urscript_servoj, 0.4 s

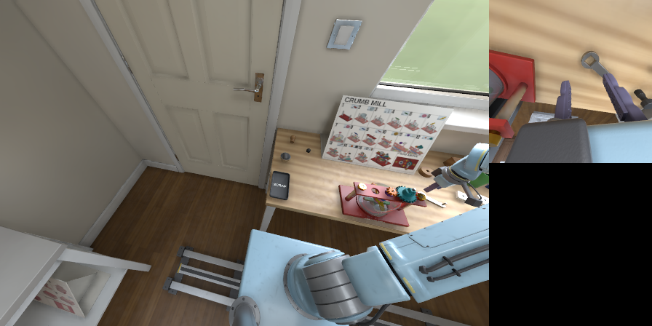R joints 63 50 29 80 -45 66 -74, 473 -442 81, 0 0 -100, 46 -89 0, 45. Torso joints 461. Base. Camera 12 201 660, 58 14 -80, 23 -97 0
servoj([1.1023, 0.8808, 0.5025, 1.3988, -0.7819, 1.1506, -1.2849])
rq_move(96)
set_torso([0.461])
set_base([0.000, 0.000, 0.0000])

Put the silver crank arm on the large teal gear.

servoj([1.1012, 0.9586, 0.5025, 1.3501, -0.8074, 1.1131, -1.3745])
